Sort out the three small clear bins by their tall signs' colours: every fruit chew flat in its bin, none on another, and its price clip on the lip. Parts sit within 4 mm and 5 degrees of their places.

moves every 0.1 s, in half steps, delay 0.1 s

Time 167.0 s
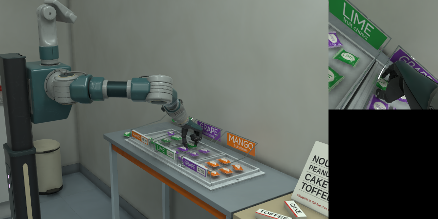C515 R527671740500600501583500556021t515522624i515572625m506543574r490540566l478539559e493587651

Rt500504500
Rt500502499i500496499
Rt500505499i501494499m500500497r500500498l501500498
Rr500500497
R497500499t501506499i501493499m500500497r500500497l501500497
R496488499m500500497r500500497
R497470499m500500497r500500497l500500498
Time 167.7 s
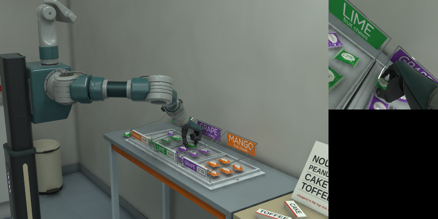C515 R526671740500600501583500556019t515523624i515570626m506543571r490540563l479539557e493587651

R501438496
R504412492t500506499m500501498r500501498l500501498e494452477
R500396494e492446477
R496394501e491446486
R483408512m500500499r499501499
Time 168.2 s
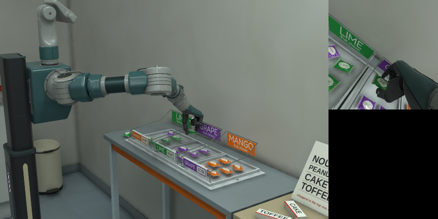C515 R527652738500600501583500556019t515523624i515570626m506544567r490541560l479540554e492578646

R468428528
R444460552
R425492569500502500500
R409528583e507500585
R402554590
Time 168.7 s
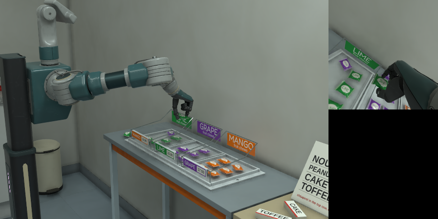C515 R514640750500600501583500556019t515523624i515570626m506544566r490541559l479541554e491570652

R400578590497502499500
R405592585
R419588571e489552600
R440570553502500499500e486542575
R464540530
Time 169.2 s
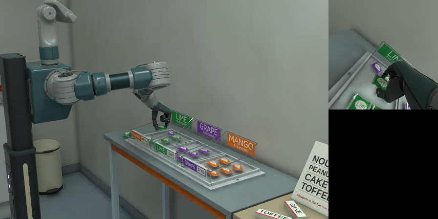C515 R491661771500600499584500555019t515523624i515570626m506544566r490541559l479541554e491579681

R483518512
hold
R496500501
hold
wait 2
R500506500
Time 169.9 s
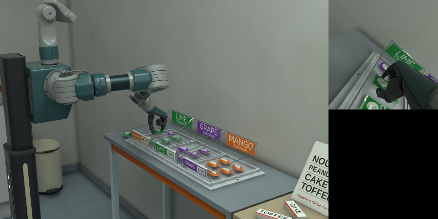C515 R488665774500600500584500555019t515523624i515570626m506544566r490541559l479541554e489583686

R500514500500498500500
R497522499
R497524499500498500500t500504499i500495499
R498522501t500501500i500498500
R498516501t500499500i500501500
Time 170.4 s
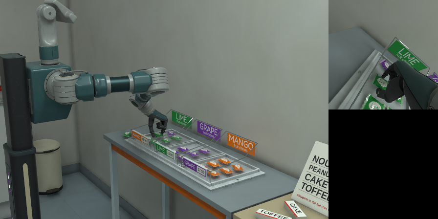C515 R488670774500600500583500556019t515523624i515570625m506544566r490541559l479541554e489586686

Rt500499500i500502500
Rt500498500i500502500
R498500501t500498500i500503500
Rt500497500i500503500
Rt500499500i500503500
